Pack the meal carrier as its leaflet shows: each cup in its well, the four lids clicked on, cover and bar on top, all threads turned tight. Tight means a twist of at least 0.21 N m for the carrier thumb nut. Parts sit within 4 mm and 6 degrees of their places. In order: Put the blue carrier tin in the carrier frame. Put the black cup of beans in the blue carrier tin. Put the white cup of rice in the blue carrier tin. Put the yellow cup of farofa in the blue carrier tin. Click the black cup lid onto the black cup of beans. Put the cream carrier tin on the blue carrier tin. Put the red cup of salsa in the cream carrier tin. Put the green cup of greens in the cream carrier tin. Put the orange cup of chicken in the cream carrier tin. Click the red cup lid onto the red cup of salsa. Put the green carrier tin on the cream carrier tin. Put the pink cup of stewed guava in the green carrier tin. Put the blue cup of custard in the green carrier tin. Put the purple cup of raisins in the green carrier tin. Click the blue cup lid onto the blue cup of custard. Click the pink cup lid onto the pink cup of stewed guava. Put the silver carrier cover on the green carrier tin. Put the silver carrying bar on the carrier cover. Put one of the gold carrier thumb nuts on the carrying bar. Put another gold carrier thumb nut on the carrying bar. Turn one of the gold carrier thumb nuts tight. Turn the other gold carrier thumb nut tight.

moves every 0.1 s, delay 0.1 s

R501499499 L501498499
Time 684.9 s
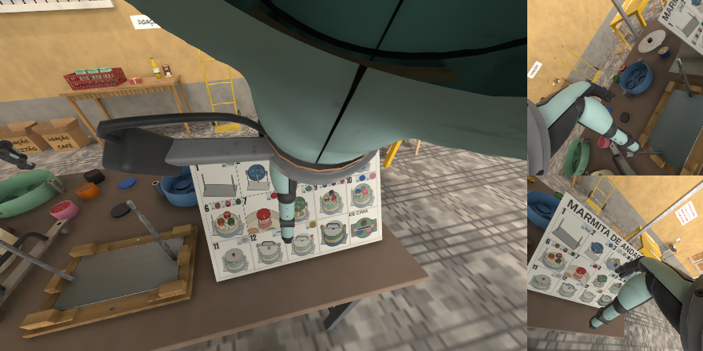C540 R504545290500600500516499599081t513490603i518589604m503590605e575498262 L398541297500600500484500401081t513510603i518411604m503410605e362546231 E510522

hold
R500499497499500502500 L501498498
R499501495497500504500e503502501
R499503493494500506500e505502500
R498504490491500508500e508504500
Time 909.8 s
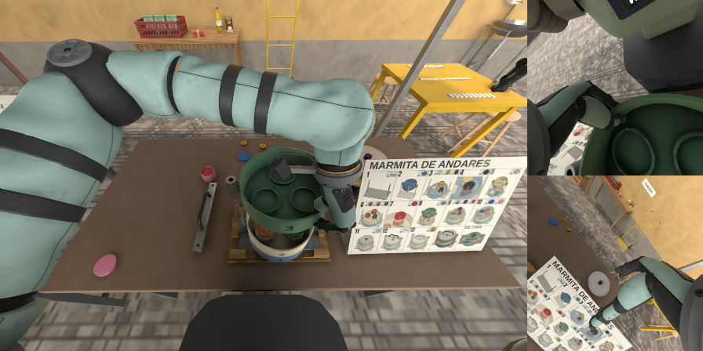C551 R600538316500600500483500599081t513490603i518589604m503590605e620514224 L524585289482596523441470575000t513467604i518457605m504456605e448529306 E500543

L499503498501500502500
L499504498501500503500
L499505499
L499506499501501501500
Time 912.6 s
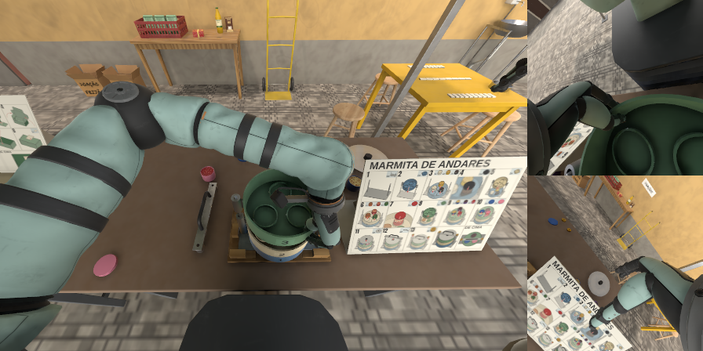C551 R600538316500600500483500599081t513490603i518589604m503590605e620514224 L524604288479595524442468575000t513467604i518457605m504456605e451541308 E500543

L499504499
L500509499501499501500
L500513499
L499511499
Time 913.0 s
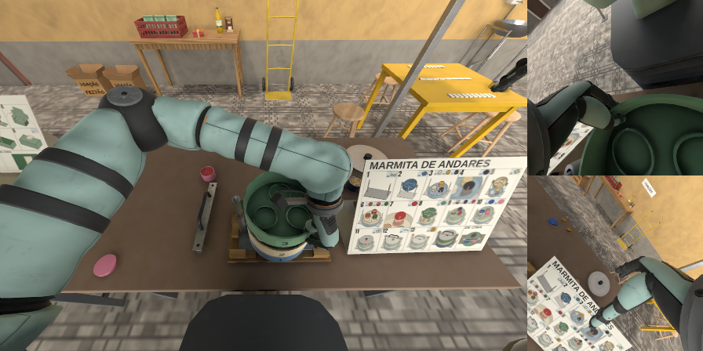C551 R600538316500600500483500599081t513490603i518589604m503590605e620514224 L524607289478595524442468575000t513467604i518457605m504456605e452542308 E500543

L499508499
L499506499
L499504499
hold
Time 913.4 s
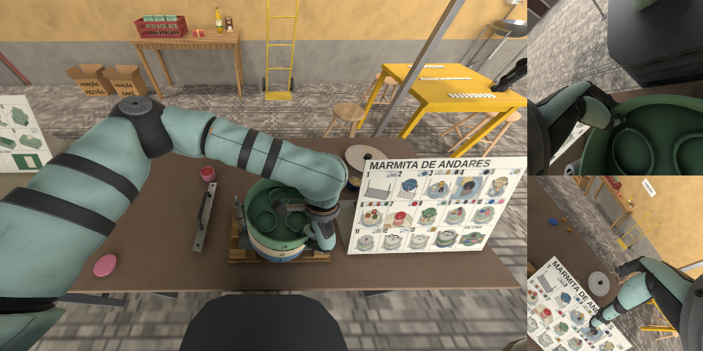C551 R600538316500600500483500599081t513490603i518589604m503590605e620514224 L524612289478595523442468575000t513467604i518457605m504456605e452546308 E500543

hold
L499498498
hold
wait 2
R499505498 L499498499500500500500t501486494i499510496m500504498
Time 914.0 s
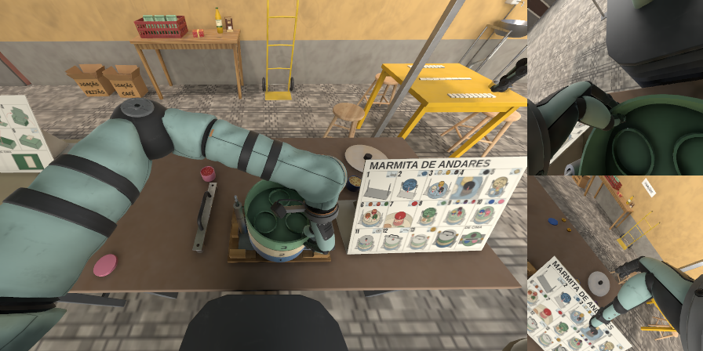C551 R600538316500600500483500599081t513490603i518589604m503590605e620514224 L524612288478595524442468575000t513467604i518457605m504456605e452546308 E500543

R499514498 Lt500501500i500501500m500501500
R499526497 Li500499500m500499500
R499538496 Lt500501500i500498500m500498500
R500546496 Lt500501500i500497500m500497500
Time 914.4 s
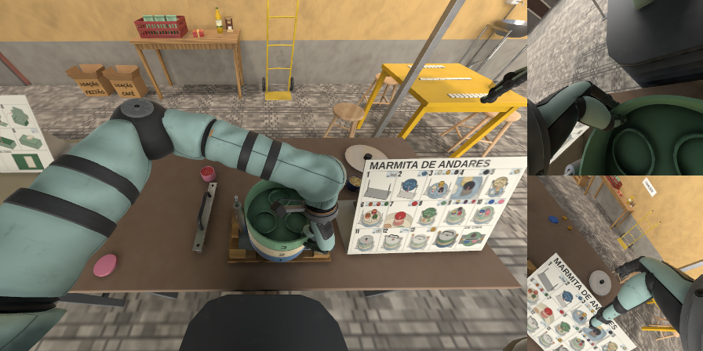C551 R600545316500600500483500599081t513490603i518589604m503590605e619514222 L524612289478595523442468575001t513470604i518456606m504455605e452547308 E500543

R500550497 L499497499t500502500m500497500
R499548497 L499492499t500508500i500490500m500491500
R499543496 L499484499t500514500i500485500m500488500
R499530497 L499471499t500517500i499482499m500484500
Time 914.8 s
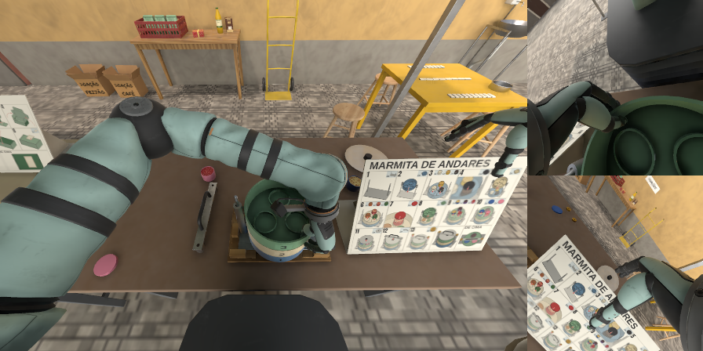C551 R600567315500600500483500599081t513490603i518589604m503590605e619514220 L524611289478595523442468575008t513472604i518452606m504451605e452545308 E500543

R499517498 L498460500500499500500t500519500i499481499m499482500e496473497
R499507498 L489458508499496500500t500519500i500481500m499483501e486471497
R499501498 L480464517499492499500t500514500i500485500m499484500
L474476523499488498500m500490500
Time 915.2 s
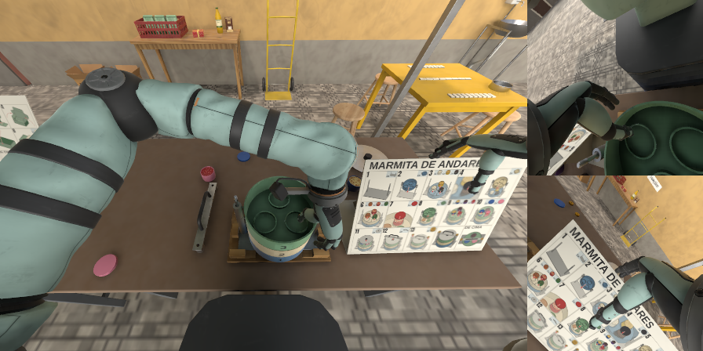C551 R600577314500600500483500599081t513490603i518589604m503590605e620515222 L522596290478595523440468573051t513493605i518429605m504431605e448535307 E500543

L471487527498485497500t500503500
L467492531498483497500
L464495533498482497500
L462497534498483498500
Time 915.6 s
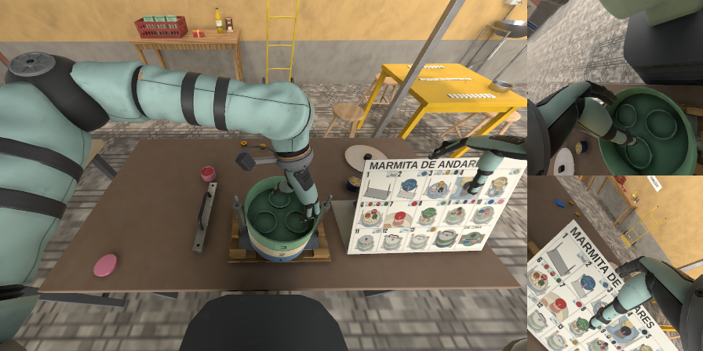C551 R600577314500600500483500599081t513490603i518589604m503590605e620515222 L510589302478596515424473559068t513501605i518420605m503421605e432532307 E500543

L460498536499484498500
L460498537499485498500
L460498536499485498500
L460499536500485497500
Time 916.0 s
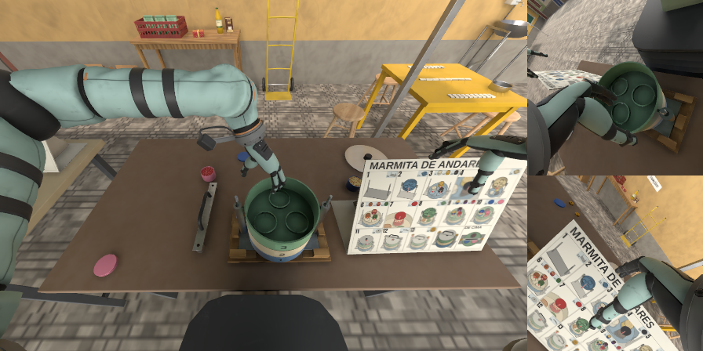C551 R601577314500600500483500599081t513490603i518589604m503590605e620515222 L493589318479598507410478539068t513501605i518420605m504421605e414535303 E500543

L460499537500485497500e476502489
L460498536500485498500e480503490
L460498536501485498500e483504491
L460499536501485497500
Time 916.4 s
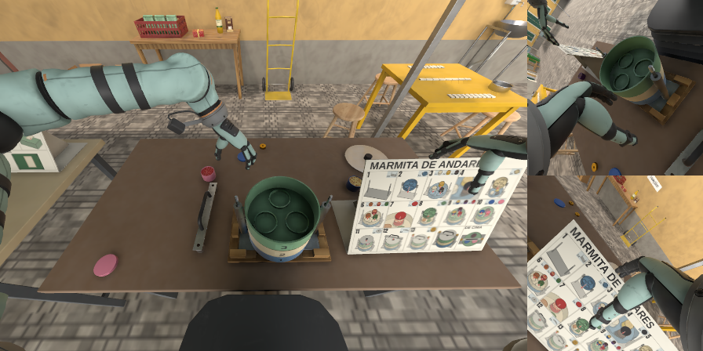C551 R601577314500600500483500599081t513490603i518589604m503590605e620515221 L476589335483598502403483517068t513501605i518420605m504421605e402537298 E500543

L461500536501485497500
L461504535501484497500
L462509534501483497500
L465516531501482497500
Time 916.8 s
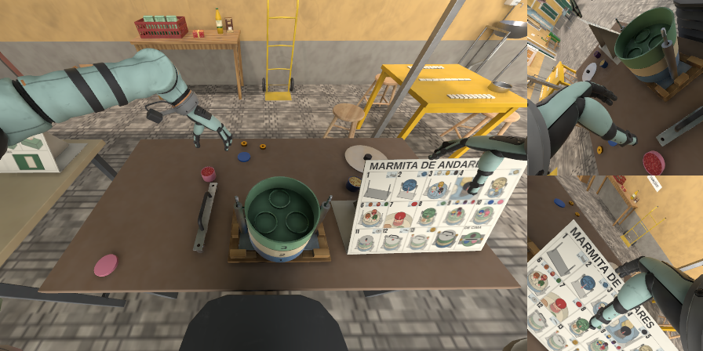C551 R601578314500600500483500599081t513490603i518589604m503590605e620515222 L459590351488599498401488493068t513501605i518420605m504421605e397540295 E500543

L469524527501482497500
L475532522502482497500
L481538517503482497500e496517499
L487545512503482497500
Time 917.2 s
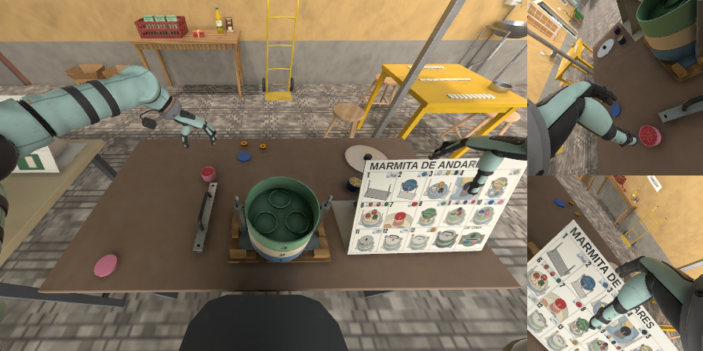C551 R601578314500600500483500599081t513490603i518589604m503590605e620515222 L445601364494600496406493467068t513501605i518420605m504421605e394547295 E500543

L492549507503482498500
L496548502503484498500
L499544499503487498500
L501532498502491498500
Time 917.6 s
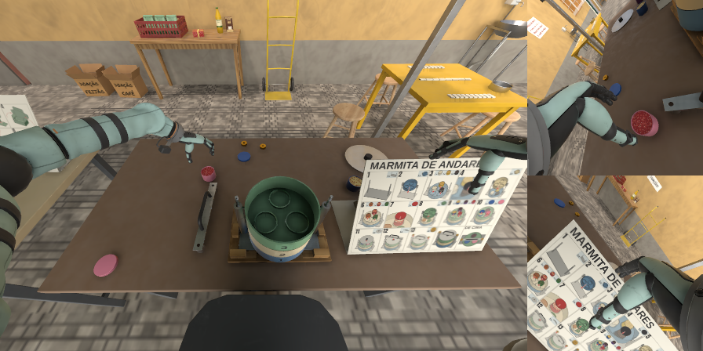C551 R601577314500600500483500599081t513490603i518589604m503590605e620515221 L441621368498600498418497443068t513501605i518420605m504421605e393556293 E500543

L502519498501495499500
L502509498501498499500
L501502499501499500500
hold
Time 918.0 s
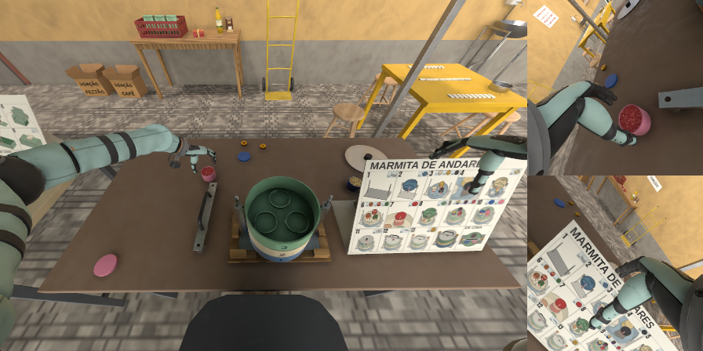C551 R601577314500600500483500599081t513490603i518589604m503590605e620515221 L441631368500600500424500436068t513501605i518420605m504421605e393561293 E500543

hold
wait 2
L501498499
R500498499
hold
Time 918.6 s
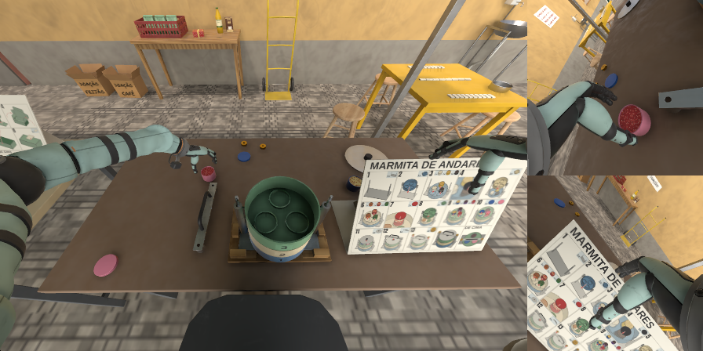C551 R601577314500600500483500599081t513490603i518589604m503590605e620515221 L441632368500600500424500435068t513501605i518420605m504421605e393561293 E500543

hold
L500504499t500498500i500502500m500501500
L500510499t500495501i500504501
R500499499 L500517499t500499500i500502500
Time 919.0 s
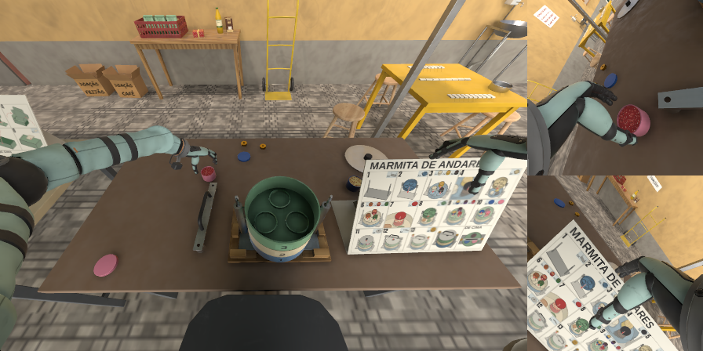C551 R601577314500600500483500599081t513490603i518589604m503590605e620515222 L442633368500600500424500435067t513500605i518421605m504421605e393562293 E500543

L500520498t500495500i500503500m500502499e507513503
L500516499t500488500i500507500m500504500e506510502
L500511499t500501500i500499500m500501500e505508502
Lm500499500
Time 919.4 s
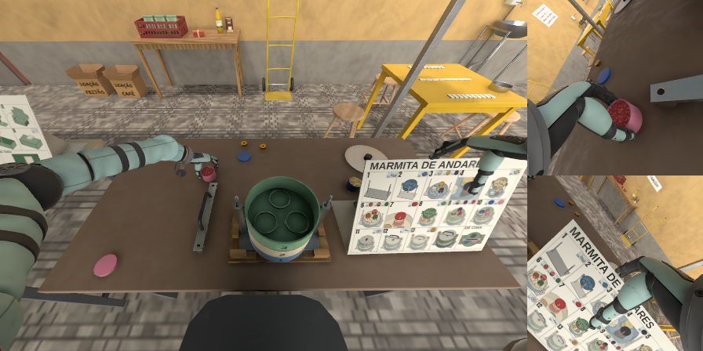C551 R601577314500600500483500599081t513490603i518589604m503590605e620515222 L442641368500600500424500435055t513493605i518427606m504424605e395566294 E500543

L500500499t500507499
hold
hold
Lt500498500i500501500m500503500
Lt500494500i500507500m500509500
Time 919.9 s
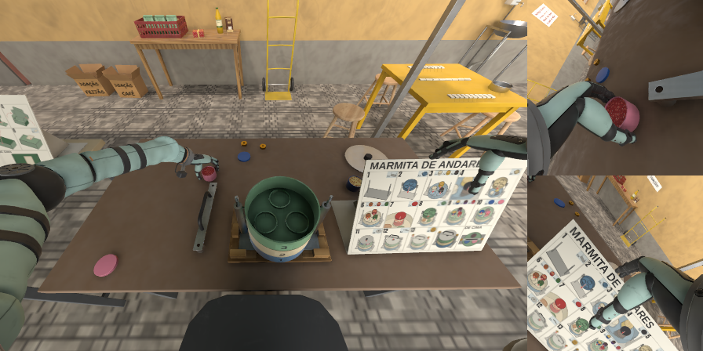C551 R601577314500600500483500599081t513490603i518589604m503590605e620515222 L442642368500600500424500435064t513499604i518423606m504422605e396567294 E500543

Li500510500m500505500
Lt500495500i500504500m500505500
Lt500495500i500504500m500504500
Lt500499500i500501500m500501500
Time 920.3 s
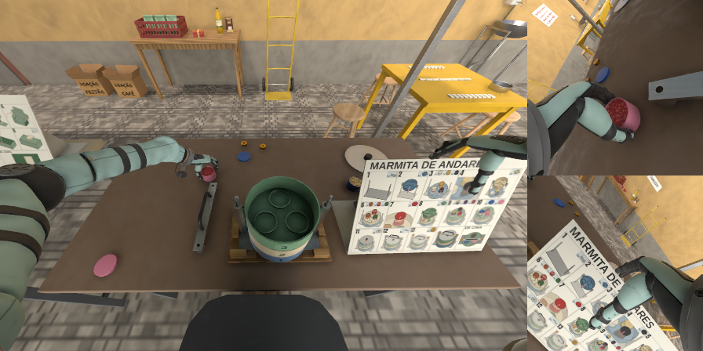C551 R601577314500600500483500599081t513490603i518589604m503590605e620515222 L442642368500600500424500435052t513494604i518430606m504429605e396567294 E500543

Lt500495500i500504500m500501500
Lt500490500i500507500m500502500
Lt500488499i500508499
L500497498t501488499i500509499m500504499
L500496499t501488499
L500492499m500504499
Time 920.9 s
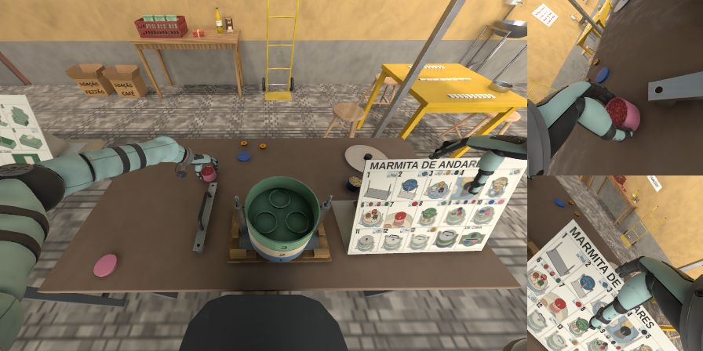C551 R601577314500600500483500599081t513490603i518589604m503590605e620515222 L442642368500600500424500435048t513492604i518431606m504431605e395567294 E500543

L500486499
L500475499
L501463498
L504454498
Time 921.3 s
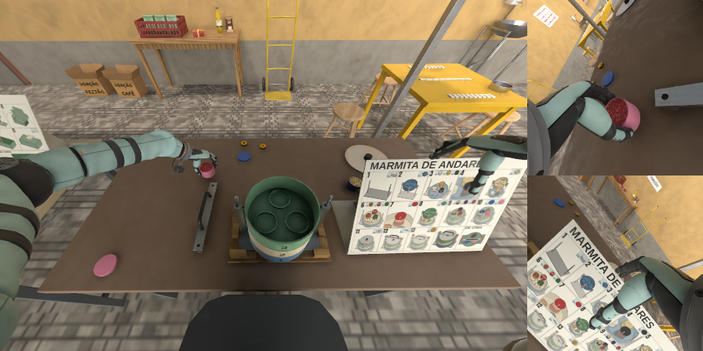C551 R601577314500600500483500599081t513490603i518589604m503590605e620515221 L442634368500600500424500435048t513492604i518431606m504431605e394563294 E500543

L508450498
L515450497e501470501
L521453495e505471503
L529459494e510475506
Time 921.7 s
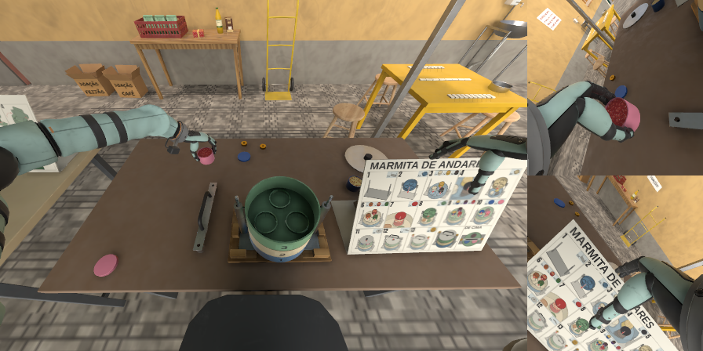C551 R601577314500600500483500599081t513490603i518589604m503590605e621515222 L447613367500600501424500435048t513492604i518431606m504431605e392551293 E500543

L537466494e515477508
L543474492
L546480488
L545484483
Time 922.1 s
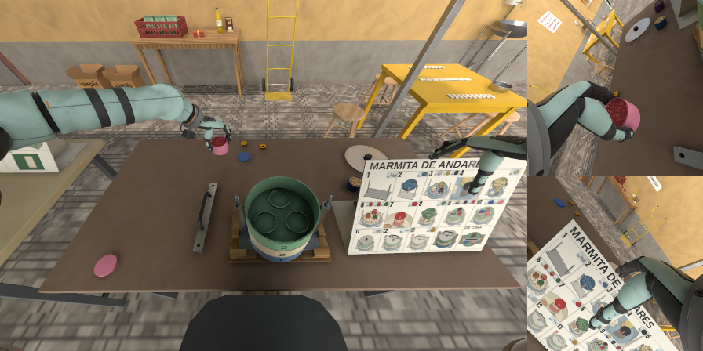C551 R601578314500600500483500599081t513490603i518589604m503590605e620515222 L464600364499600500424500435048t513492604i518431606m504431605e398540296 E500543

L543485477500500499500
L541486471
L538486467e517479504
L534488464e517478501
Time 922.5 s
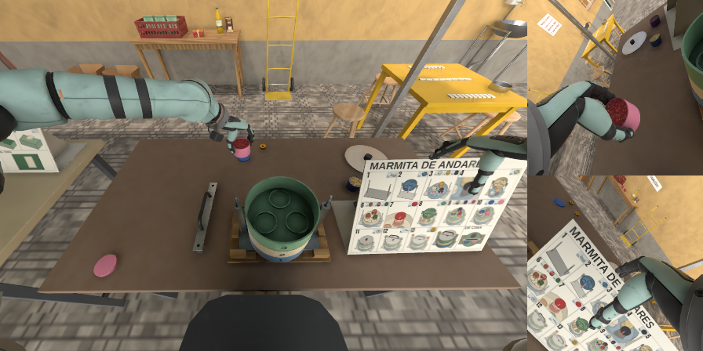C551 R601578314500600500483500599081t513490603i518589604m503590605e620515222 L483595354500600500424500435048t513492604i518431606m504431605e405532299 E500543

L532489461
L530490459
L529490458
L527490457
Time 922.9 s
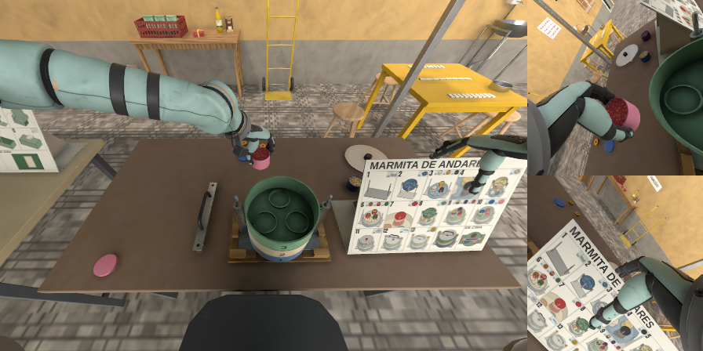C551 R601577314500600500483500599081t513490603i518589604m503590605e620515221 L497590337500600501424500435048t513492604i518431606m504431605e412522299 E500543

L527491457
L527492457
L527494456
L527498456
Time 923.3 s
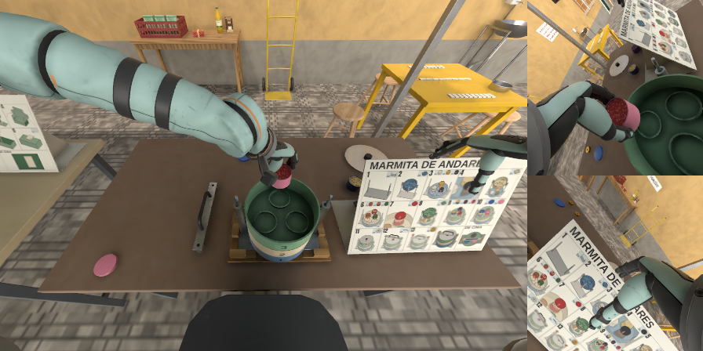C551 R601577314500600500483500599081t513490603i518589604m503590605e620515222 L510587318500600500424500435048t513492604i518431606m504431605e422516299 E500543

L525504459
L519514469
L511523480
L504521490
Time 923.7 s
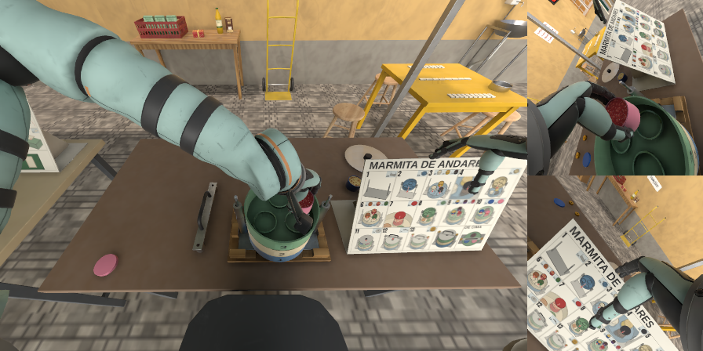C551 R601577314500600500483500599081t513490603i518589604m503590605e620515222 L520592303500600500424500435048t513492604i518431606m504431605e435513300 E500543

L500514497
L498506499t502488499i499509499
hold
hold
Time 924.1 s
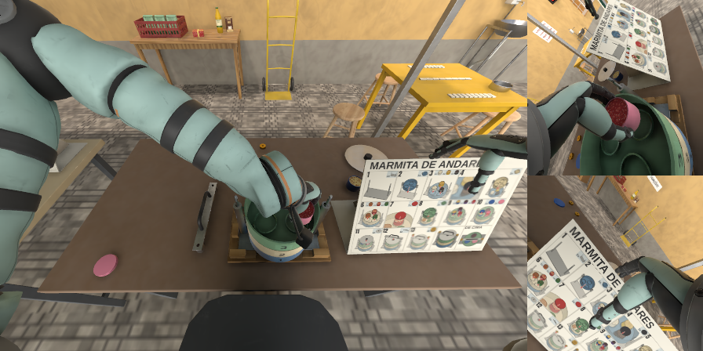C551 R601577314500600500483500599081t513490603i518589604m503590605e620515222 L520598301500600500424500435048t513492605i518431605m504431605e438518302 E500543

hold
hold
hold
hold
L498499500
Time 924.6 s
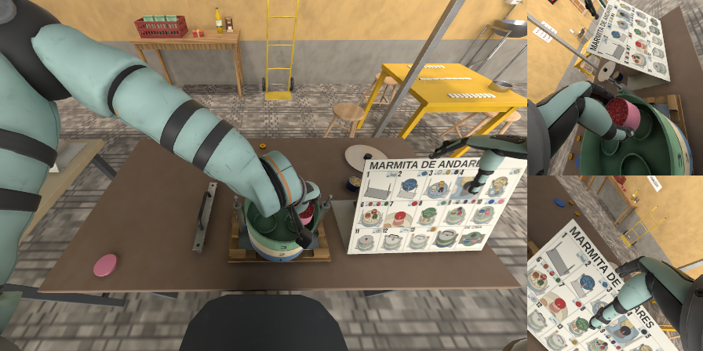C551 R601577314500600500483500599081t513490603i518589604m503590605e620515222 L520597301500600500424500435048t514492605i518431605m503431605e438519302 E500543

hold
hold
hold
L498503498
L497509498t499488499m500503500
